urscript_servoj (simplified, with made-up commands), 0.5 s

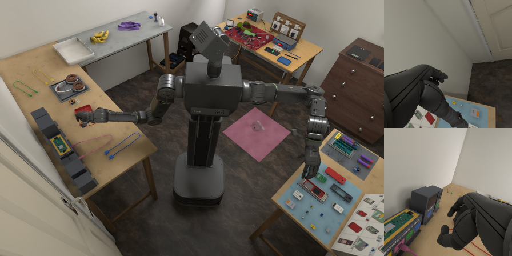R joints -12 16 73 105 -23 -68 73, 104 -740 184, 16 -53 -83, -66 -68 31, 10, tips 14 23 91, 15 56 92, 5 37 62, -8 34 55, -18 33 50. L joints -55 74 70 128 76 -72 25, 394 408 344, 0 0 -100, -100 0 0, 81, tips 13 10 103, 18 -89 104, 3 -90 105, -11 -90 102, -24 -88 86. Torso joints 819. Base. Camera 899 -86 1213, -62 0 -79, -5 100 4
right: servoj([-0.2011, 0.2742, 1.2689, 1.8350, -0.3975, -1.1941, 1.2789])
right: rq_move(222)
right: set_thumb([0.014, 0.023, 0.091])
right: set_index([0.015, 0.056, 0.092])
right: set_middle([0.005, 0.037, 0.062])
right: set_ring([-0.008, 0.034, 0.055])
right: set_little([-0.018, 0.033, 0.050])
left: servoj([-0.9591, 1.2970, 1.2161, 2.2424, 1.3315, -1.2649, 0.4310])
left: rq_move(0)
left: set_thumb([0.013, 0.010, 0.103])
left: set_index([0.018, -0.089, 0.104])
left: set_middle([0.003, -0.090, 0.105])
left: set_ring([-0.011, -0.090, 0.102])
left: set_little([-0.024, -0.088, 0.086])
set_torso([0.819])
set_base([0.000, 0.000, 0.0000])

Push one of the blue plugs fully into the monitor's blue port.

right: servoj([-0.1990, 0.2783, 1.2677, 1.8252, -0.3991, -1.1908, 1.2809])
left: servoj([-0.9590, 1.3019, 1.2157, 2.2458, 1.3291, -1.2665, 0.4389])
set_base([-0.041, 0.040, 0.1992])
